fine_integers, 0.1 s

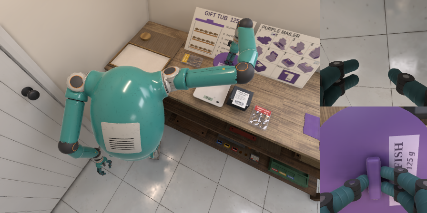R 329 -597 930, 0 -1 -100, -89 45 0, 12, tips 0 -14 145, 12 15 146, -12 15 146. L -250 251 341, -30 -11 -95, 77 -61 -17, 39, tips 0 29 146, 12 -28 146, -12 -28 146. Base. Camera -454 -212 1678, 51 4 -86, 4 -100 -3
32892,-59708,92955,16466,-26669,75,1179,0,-1351,14474,1151,1531,14605,-1152,1544,14589,-25023,25132,34063,-27402,-13741,5057,3936,0,2866,14577,1151,-2780,14632,-1151,-2781,14632,0,0,0

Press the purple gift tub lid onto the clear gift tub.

30198,-56410,92855,16485,-26705,-27,22,0,1049,13269,1151,-432,13755,-1152,-441,13786,-25035,25132,34039,-27406,-13741,5055,3992,0,2844,14543,1151,-2812,14639,-1152,-2813,14639,-4,-5,0
